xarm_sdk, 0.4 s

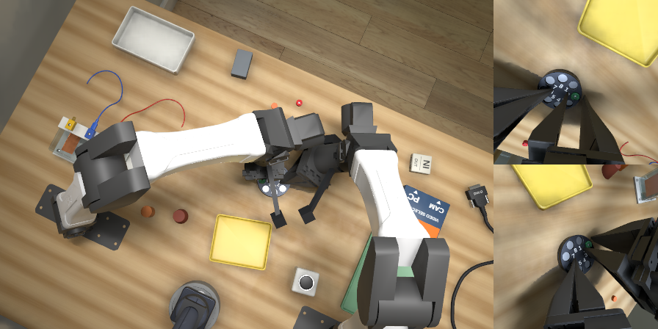R 310 -58 28, -23 59 -78, 9 81 59, 0. L 292 -15 28, -1 3 -100, -47 88 3, 25. Camera 185 -27 925, 13 6 -99, 42 -91 0
right.set_servo_cartesian([309.6, -57.5, 27.8, 142.9, -13.7, -176.5])
right.set_gripper_position(0)
left.set_servo_cartesian([291.7, -14.8, 28.3, 178.3, 0.2, -152.3])
left.set_gripper_position(285)

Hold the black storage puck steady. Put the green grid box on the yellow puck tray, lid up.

right.set_servo_cartesian([309.6, -57.5, 27.8, 142.9, -13.7, -176.6])
left.set_servo_cartesian([292.2, -15.8, 28.2, 178.5, 0.2, -152.2])
left.set_gripper_position(121)
